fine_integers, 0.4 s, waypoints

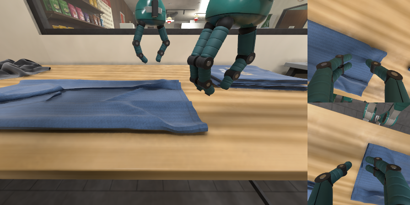R 376 -119 882, -1 -1 -100, -30 95 -1, 32, tips 0 -25 145, 12 24 147, -12 24 147. L 566 7 907, -1 0 -100, 31 -95 0, 32, tips 0 25 145, 12 -24 147, -12 -24 147. Base. Head 0 30. Camera 188 0 948, 87 0 -50, 0 -100 0
37639,-11938,88250,4825,-30961,120,3193,0,-2528,14538,1151,2386,14656,-1151,2364,14665,56644,735,90686,-31004,-4865,122,3210,0,2519,14545,1151,-2406,14675,-1151,-2397,14656,0,0,0,-17,5223

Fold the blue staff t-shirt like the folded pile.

35617,-8163,84512,163,-31322,61,3234,0,-2539,14535,1151,2397,14650,-1151,2447,14660,57493,-7875,84292,-31460,-164,30,3221,0,2550,14539,1152,-2351,14666,-1151,-2443,14651,-5,9,0,-32,5223
